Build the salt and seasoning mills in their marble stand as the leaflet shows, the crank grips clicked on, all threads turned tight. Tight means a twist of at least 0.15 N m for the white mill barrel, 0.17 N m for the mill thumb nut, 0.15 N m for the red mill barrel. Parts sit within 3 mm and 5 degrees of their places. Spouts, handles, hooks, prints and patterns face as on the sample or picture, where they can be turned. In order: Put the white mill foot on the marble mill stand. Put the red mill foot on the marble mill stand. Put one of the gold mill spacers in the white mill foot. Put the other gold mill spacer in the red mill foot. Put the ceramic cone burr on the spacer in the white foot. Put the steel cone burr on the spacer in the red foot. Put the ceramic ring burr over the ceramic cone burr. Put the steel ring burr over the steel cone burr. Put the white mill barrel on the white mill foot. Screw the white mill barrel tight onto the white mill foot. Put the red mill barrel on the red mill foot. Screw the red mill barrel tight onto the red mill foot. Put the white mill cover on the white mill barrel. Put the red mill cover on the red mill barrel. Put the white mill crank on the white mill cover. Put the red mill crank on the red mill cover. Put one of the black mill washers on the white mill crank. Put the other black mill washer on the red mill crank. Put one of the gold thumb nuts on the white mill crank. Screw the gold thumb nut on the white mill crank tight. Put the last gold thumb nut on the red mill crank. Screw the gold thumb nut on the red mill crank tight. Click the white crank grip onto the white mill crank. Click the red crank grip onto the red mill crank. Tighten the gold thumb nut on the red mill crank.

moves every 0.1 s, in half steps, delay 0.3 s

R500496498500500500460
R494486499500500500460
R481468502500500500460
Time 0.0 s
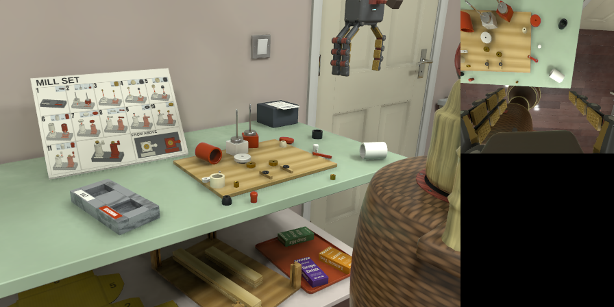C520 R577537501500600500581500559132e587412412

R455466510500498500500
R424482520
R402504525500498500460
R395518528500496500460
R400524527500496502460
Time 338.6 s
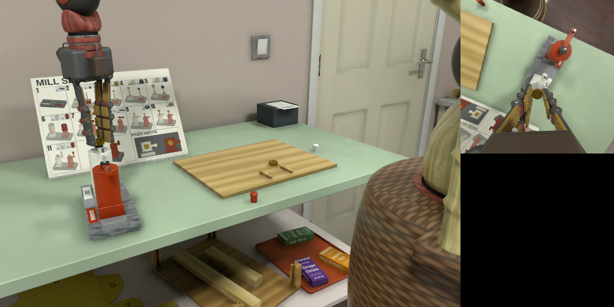C520 R424561449501600500444501417023e515449413

R504494499500588500500
R504496499502614500500
R504496499502618500500
R504496499500620500500
R504496499500620500500
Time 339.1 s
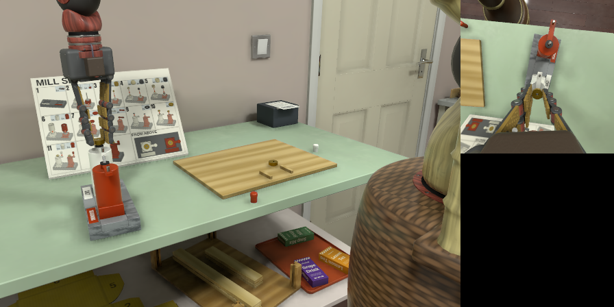C520 R424561449500600500411500455023e515449414

R504496499500620500500
R505496497500618500500
R503496497500618500500
R503496497500618498500
R502496498500620498500
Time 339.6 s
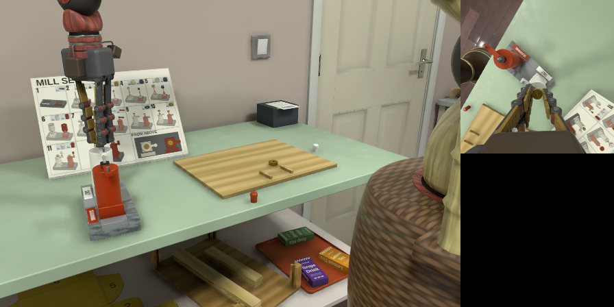C520 R424561449500600500417500555023e515448413

R502496498500620500500
R504496499500620500500
R504496499500618500500
R502496500500618500500
R502496500502620500500
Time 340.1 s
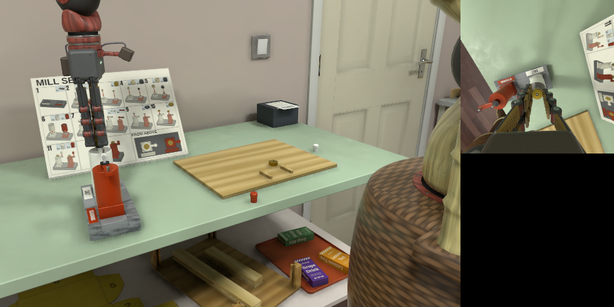C520 R424561449500600500516500599023e515448413

R502496500502620500500
R502496498500618500500
R502496500500618500500
R502496500500620500500
R504496501500620500500
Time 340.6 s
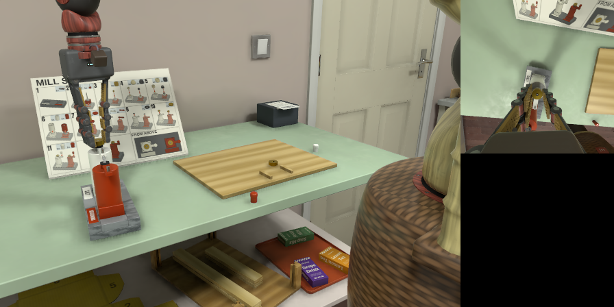C520 R424561449500600500589500545023e515448413

R504496499500620500500
R504496499502618500500
R504496499502618500500
R504496499500618500500
R502496500500620500500
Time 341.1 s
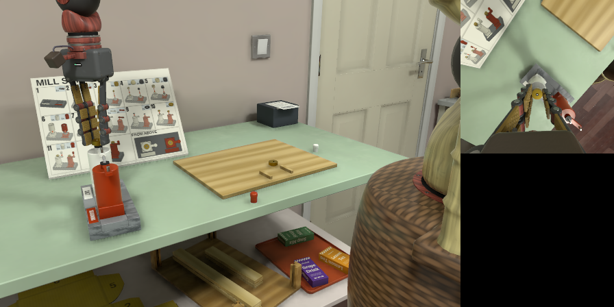C520 R424561449500600500584500445023e515449414

R502496500500620500500
R504496501502612500500
R504496501502572500500
R504496499500530500500
hold
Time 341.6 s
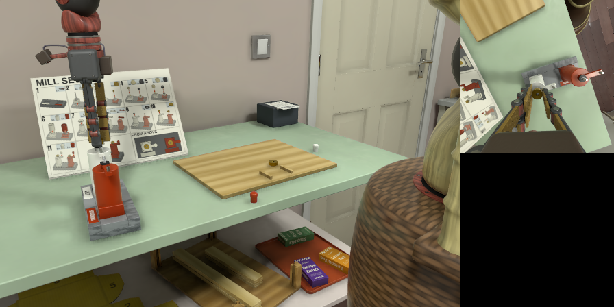C520 R424561449500600500489500401023e514449414

hold
R504496501500500500511
Re496524499
Re496524499
hold
hold
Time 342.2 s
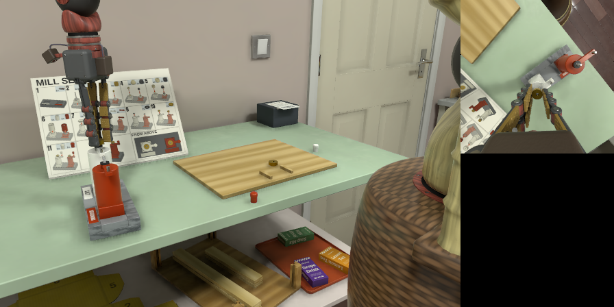C520 R424561449501600500483500401023e514449414

hold
R502498498500492500500
R502496498500452502500
R504496499500410502500
R504494499500386500500
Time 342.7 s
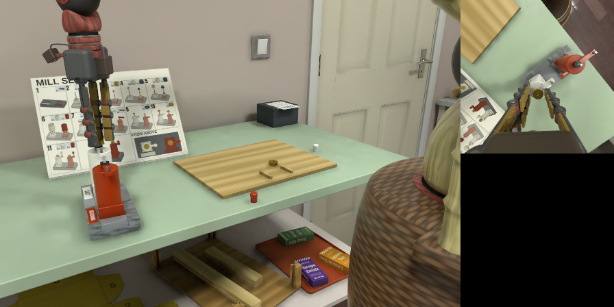C520 R424561450501600500483500401034e515450414

R504496499500382500500
R502496498500382500500
R504496499500382500500
R504496499500380500500
R504496499500380500500
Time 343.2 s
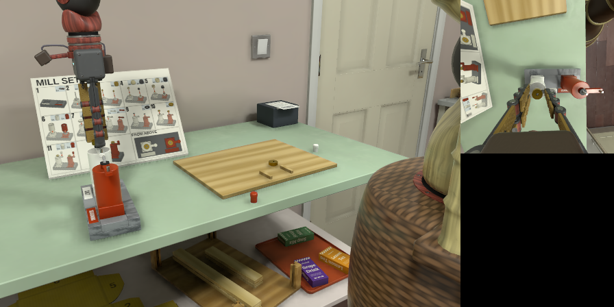C520 R424561449500600500569500428034e515449413

R502496498500382500500
R502494498498382500500
R502494500498380500500
R504496501500380500500
R504496499500382502500
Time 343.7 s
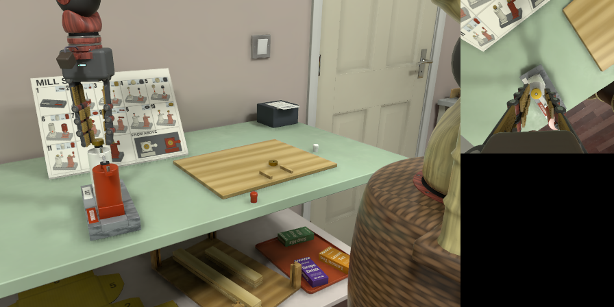C520 R424561449500600501599500513034e515449413

R504496499500382500500
R504494499500382500500
R502496498500380500500
R502496498500380500500
R504496499500382500500
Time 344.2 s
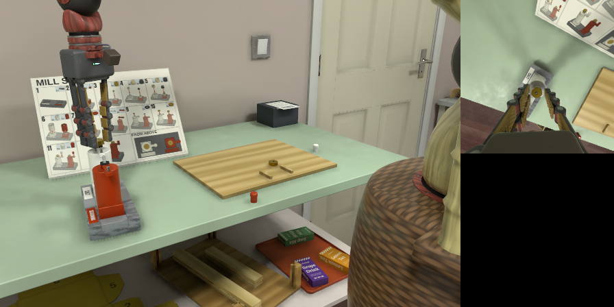C520 R424561449500600500528500596034e515449413

R504496499500382500500
R504496499500382500500
R504496499500380500500
R504496499498380500500
R502496500498382500500
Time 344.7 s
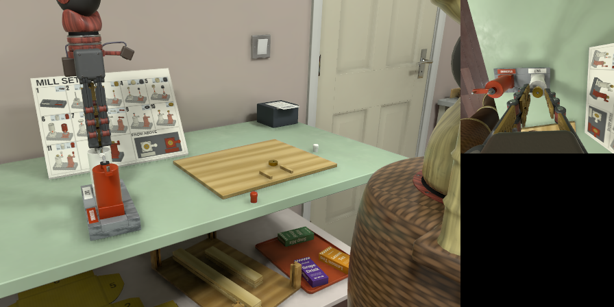C520 R424561449500600500439500579034e515449413

R502496500500382500500
R502496498500382502500
R504494499500380502500
R504494499500380500500
R504496499500388500500
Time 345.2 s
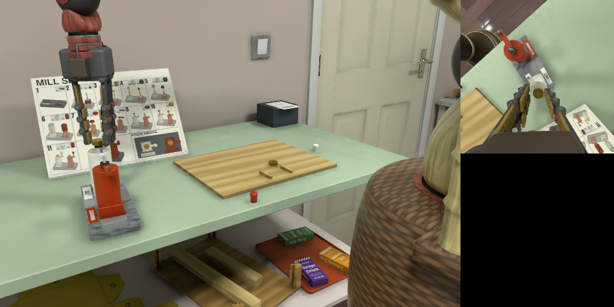C520 R424561449500600500403500477034e515449413

R502496498500428500500
hold
hold
R504496499500500500500
hold
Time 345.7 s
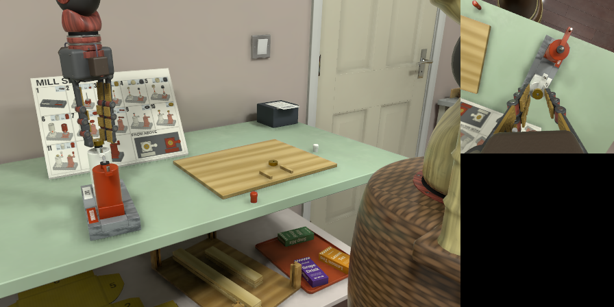C520 R424561449500600500444500417034e515449413

hold
R502496500500500502487
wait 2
R504496499
Re491524502
hold
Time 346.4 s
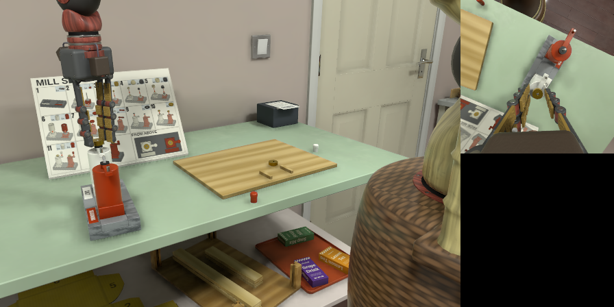C520 R424561449500600500444500417034e515448413

hold
hold
R504496501500508500500
R504496499500546500500
R504496499500590500500
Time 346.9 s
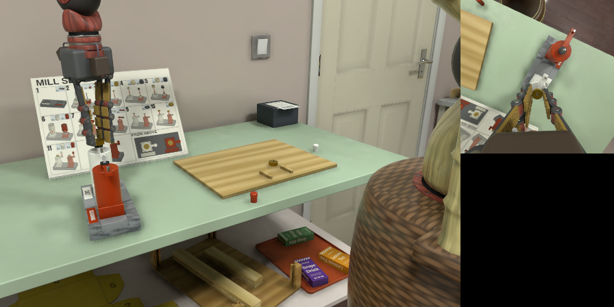C520 R424561449500600500444500417023e515449413

R502496498502614500500
R502496498502618498500
R502496498500618500500
R502496498500620500500
R504496499500620500500
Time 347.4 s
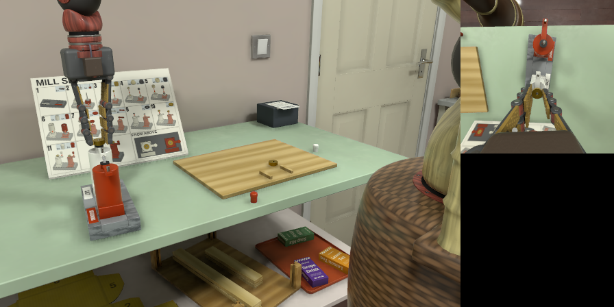C520 R424561449500600500406500465023e515449413

R504496499500618500500
R504496499500618500500
R502496498500620500500
R502496498500620498500
R502496500500618498500
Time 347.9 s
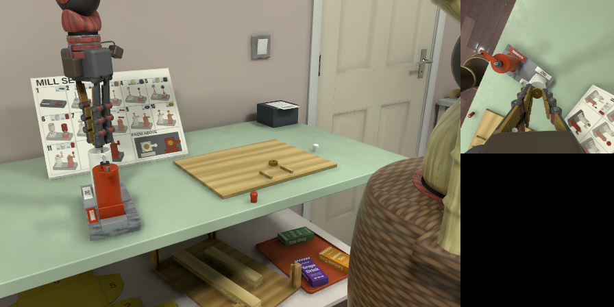C520 R424561449500600500422500563023e515449413

R502496500500618500500
R504496501502620500500
R504496501502620500500
R504496501502618500500
R504496501500618500500
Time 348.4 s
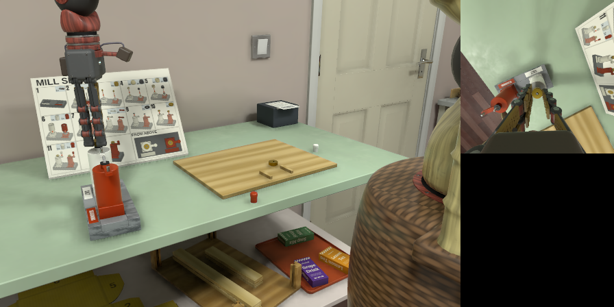C520 R424561449500600500516500599023e515449413

R504496499500618500500
R504496499500620500500
R504496499502620500500
R504496501502620500500
R504496501502618500500
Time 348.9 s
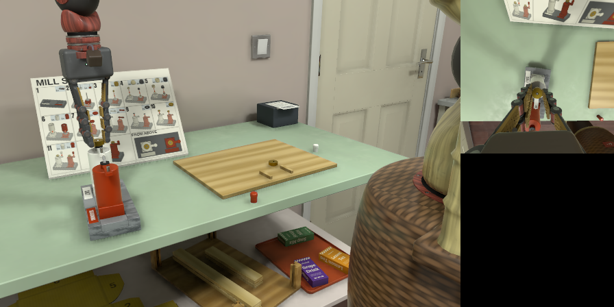C520 R424561449500600500597500526023e514449414

R506496501500618500500
R506496499500618500500
R506496499500620500500
R504498499502620500500
R504498499502618500500
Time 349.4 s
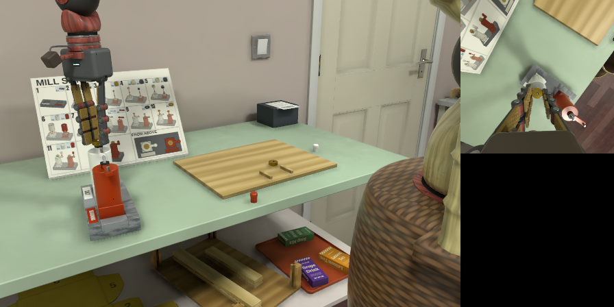C520 R424561449500600500571500430023e515449414

R504498499502610500500
R504498499500572500500
R504498499500530500500
Re491526502
hold
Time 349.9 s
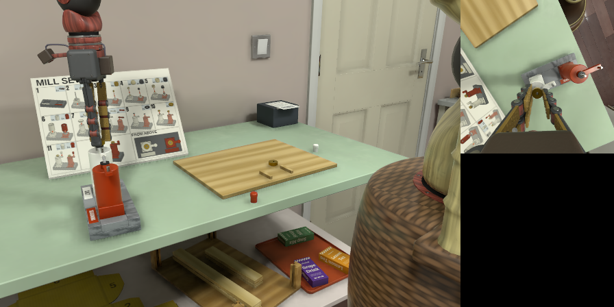C520 R424561449500600500487500401023e515448414

hold
R502496498500500500511
hold
hold
R504496499
hold
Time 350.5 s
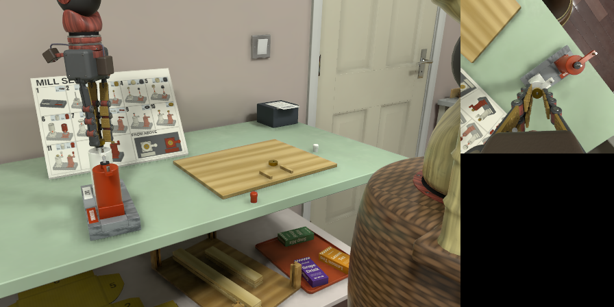C520 R424561449500600500484500401023e515449413

hold
R502496500500492500500
R502496500500454500500
R502496498500412500500
R504496499500386500500
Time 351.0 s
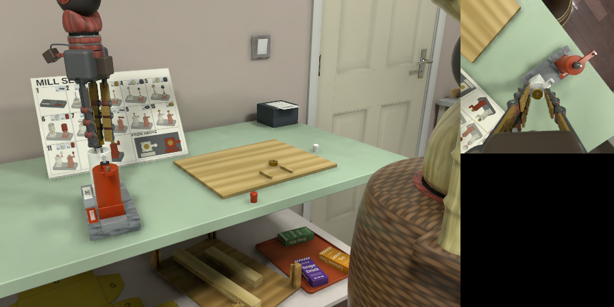C520 R424561449500600500486500401034e515449413

R504496499500382500500
R502496498500382500500
R502496498498382500500
R502496498498380500500
R504496501498380502500
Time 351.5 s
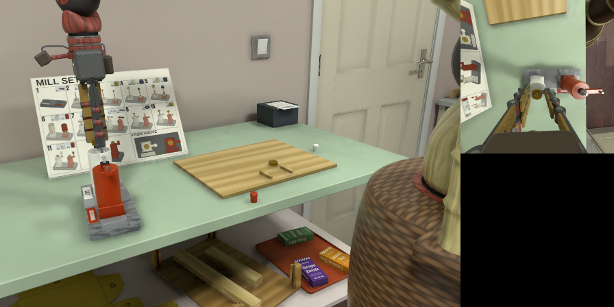C520 R424561449500600500561500421034e515449413

R504496501500380502500
R504494499500382500500
R502494498500382500500
R502496498500382500500
R504498501500382500500
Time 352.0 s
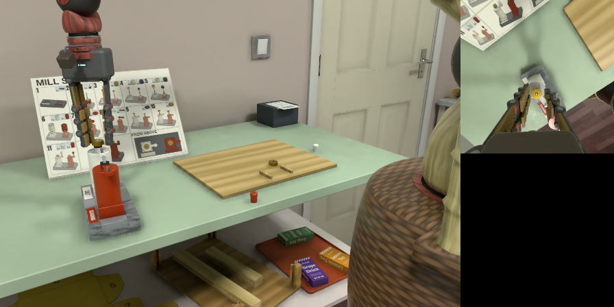C520 R424561449500600500597500524034e515449413

R504496499500382500500
R504496499498380500500
R502496498498380500500
R502498500500382500500
R502496500500382500500
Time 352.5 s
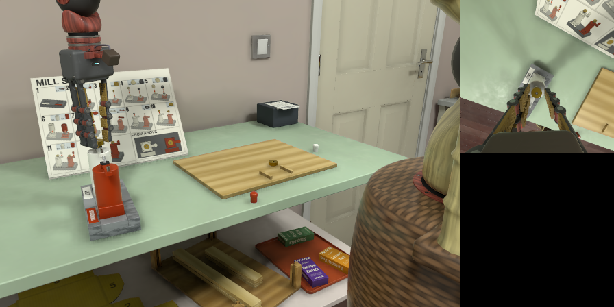C520 R424561449500600500538500592034e515449413

R504496499500382500500
R504494499500380500500
R502496498500380502500
R502496498500382502500
R504496499500382500500
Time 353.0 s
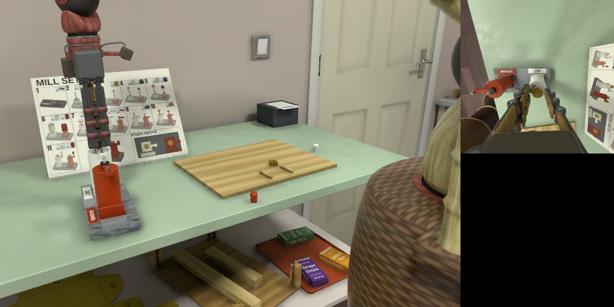C520 R424561449501600500439500579034e515449413

R502496498500382500500
R502496498500382500500
R502496498498382500500
R504494501498380500500
R502496500500388500500
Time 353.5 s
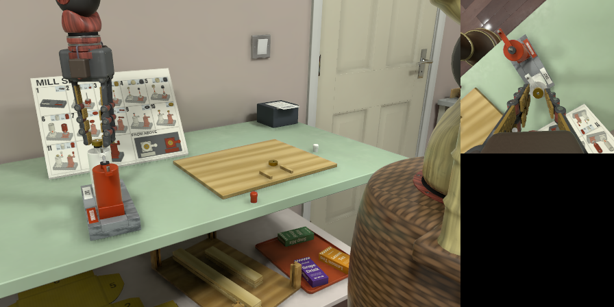C520 R424561449500600500401500487034e515449413

R504496499500428500500
R505496497500470500500
hold
hold
hold
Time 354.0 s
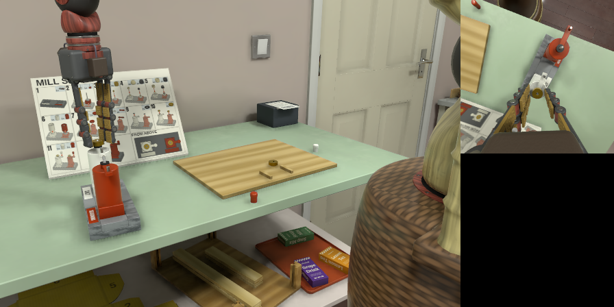C520 R424561449501600500443501418034e514449413

R502496500500506502500
R502496500500530502500
R504496499500556500500
R504496499500572500500
R505496497500570500500
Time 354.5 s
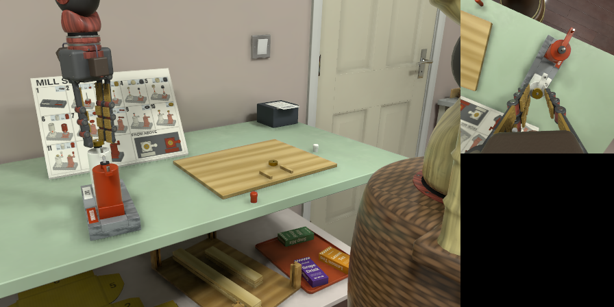C520 R424561449500600500434500425034e515449413

R509496486500546500500
R514496472
R518496467
R517496469
R516504473
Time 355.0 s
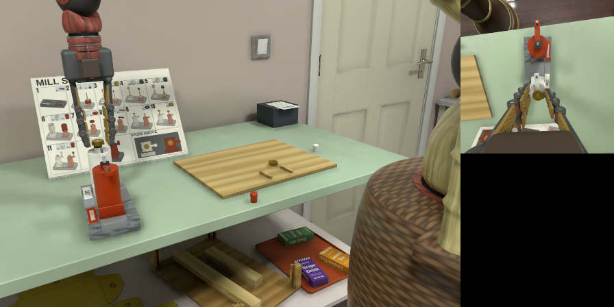C520 R426561446500600500410500457034e516447412

R515512477500500500500
R512514484
R506508491
hold
hold
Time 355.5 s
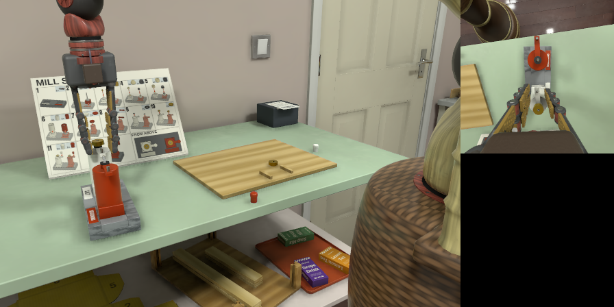C520 R428563440500600500410500457034e517445409

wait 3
R504496501500500500478
hold
hold
R502496498
hold
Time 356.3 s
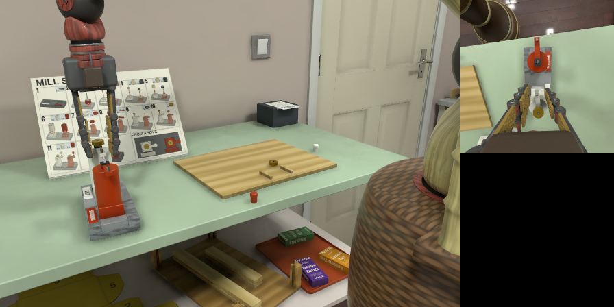C520 R428564440500600500410500457034e517445409

hold
hold
hold
hold
hold
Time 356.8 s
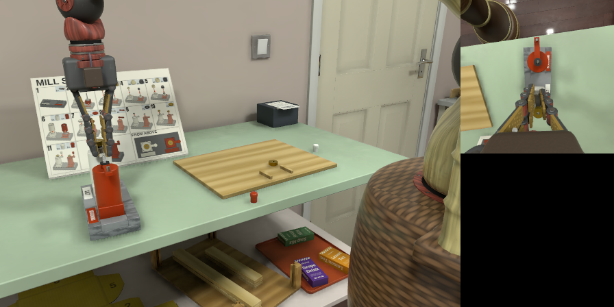C520 R428564440500600500410500457012e517445409

R504496499500500500522
hold
hold
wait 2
R502496500
Re498522500
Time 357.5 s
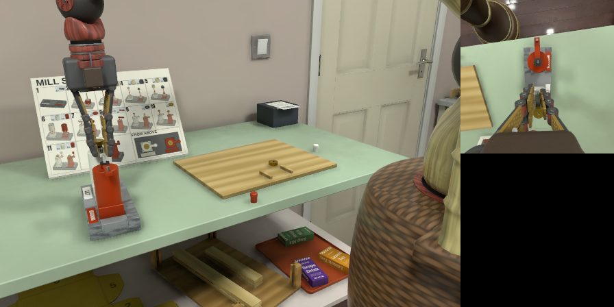C520 R429564440500600500410500457020e517445409

hold
Re498518500
hold
hold
hold
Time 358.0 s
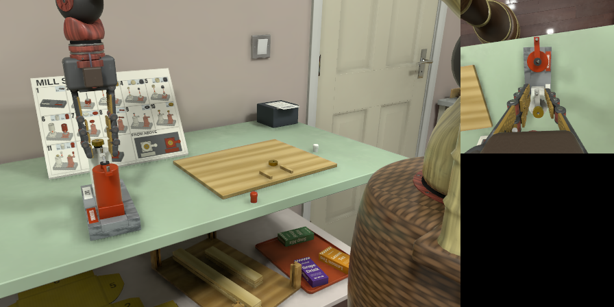C520 R428564440500600500410500457034e518446409

hold
R497492512
R492486525
R486484534
R486486534
R489486530
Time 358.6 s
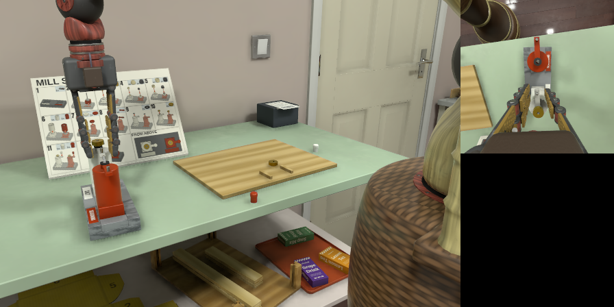C520 R427563442500600500410500457034e517447410

R493488523502496500500
R497490514502470502500
R502494502500444502500
R504496499500428500500
R504496499500430500500
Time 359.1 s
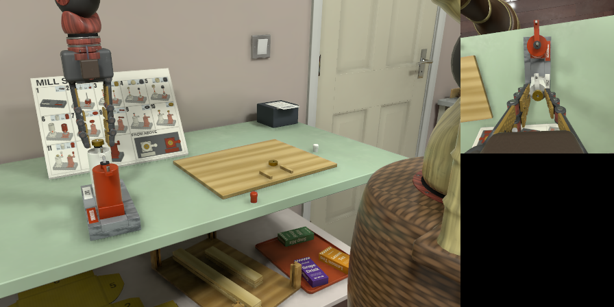C520 R424561449500600500413500450034e515450413

R504498499500454500500
hold
hold
hold
R502496500500500500487
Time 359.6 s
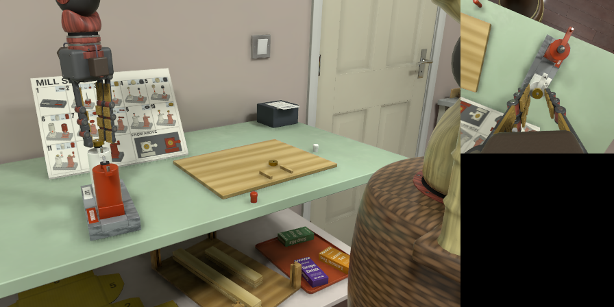C520 R424561449500600500444500417034e515449413

hold
hold
R504496499
hold
hold
R504496499500526500500
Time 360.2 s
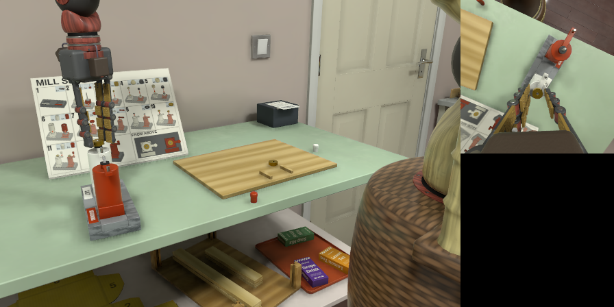C520 R424561449500600500444500417025e515450413

R502496498500570500500
R502496498500604500500
R502496498500616500500
R502496498502618500500
R502496498502620500500
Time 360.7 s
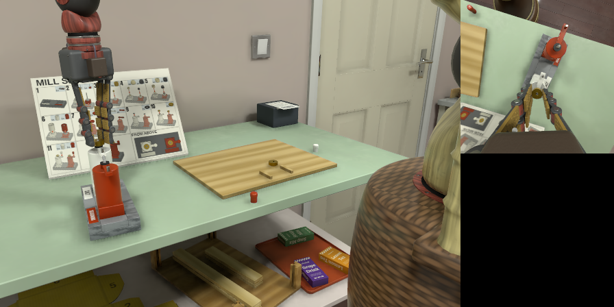C520 R424561449500600500422500438023e515450413

R504496499500620500500
R504496499500620500500
R502496500500618500500
R502496498500618500500
R502496500500620500500
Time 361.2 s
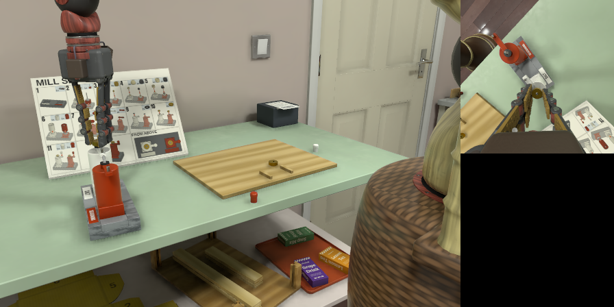C520 R424561449500600500407500536023e515449413

R502496500500620500500
R502496500502618500500
R502496498502618500500
R502496498500620500500
R504496501500620502500
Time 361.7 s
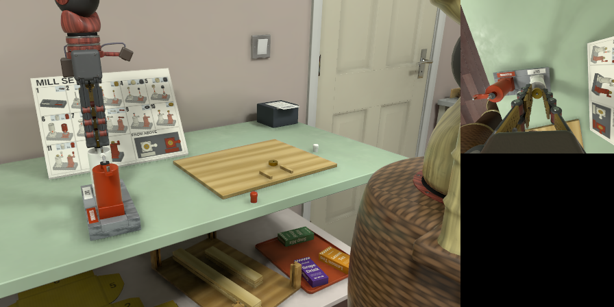C520 R424561449500600500495500600023e514450413

R504496501500618502500
R504496501500618500500
R504496501500620500500
R504496501500620500500
R504496499502618500500
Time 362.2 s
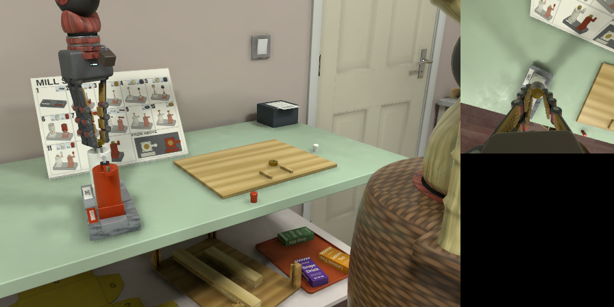C520 R424561449500600500578500563023e514449414

R504496499502618500500
R504496499500620500500
R504496499500620500500
R504496499500618500500
R504496499502618500500
